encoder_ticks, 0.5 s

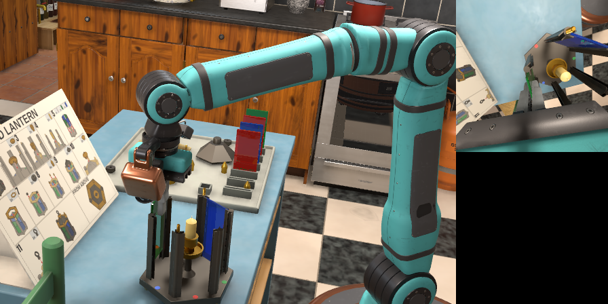R joints -9 3 100 0 77 -55, 680 98 164, 0 0 -100, -90 45 0, 4. Camera 789 1118 731, -21 -89 -39, -98 19 8
1946,2086,3183,2049,2923,1427,4

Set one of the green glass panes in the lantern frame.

1946,2089,3206,2049,2896,1426,0
